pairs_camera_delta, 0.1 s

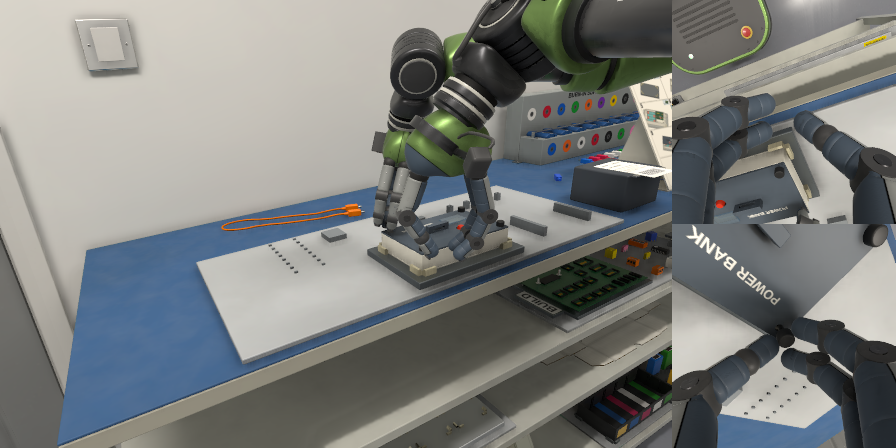R 81 -8 657, -20 97 13, -20 9 -98, 4, tips 0 -12 145, 12 14 147, -12 4 144. L 128 24 480, 7 93 36, -100 7 0, 14, tips 0 16 145, 12 -15 147, -12 -15 146. Base. Camera 308, -7 -93 -36

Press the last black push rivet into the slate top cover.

R: position x=-2 y=-9 z=+1 grip=+4 thumb thumb_x=+0 thumb_y=-2 thumb_z=+0 index index_x=+0 index_y=+2 index_z=-1 middle middle_x=+0 middle_y=+2 middle_z=+0 | L: grip=-1 thumb thumb_x=+0 thumb_y=+0 thumb_z=+0 index index_x=+0 index_y=+0 index_z=+0 middle middle_x=+0 middle_y=-1 middle_z=+0 | base forward=+0 left=+0 turn_left=+0.0
